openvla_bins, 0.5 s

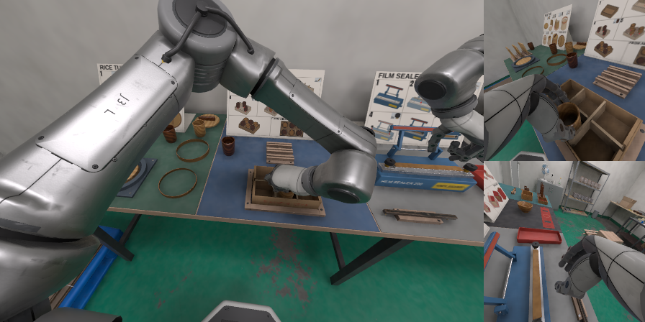R 562 -28 480, 20 56 80, 78 40 -47, 30, tips 15 28 134, 26 74 136, 7 73 135, -11 43 71. L 135 76 531, 17 46 87, 88 33 -34, 48, tips 13 -16 134, 27 -80 136, 7 -80 135, -11 -47 60. Base. Head 6 43. Camera 496, 0 -72 -69

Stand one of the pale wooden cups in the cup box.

128 128 128 128 128 128 133 126 117 128 128 139 128 128 139 128 128 128 128 128 128 128 128 128 128 123 129 140 130 129 121 129 128 123 129 128 128 128 128 128 128 128 128
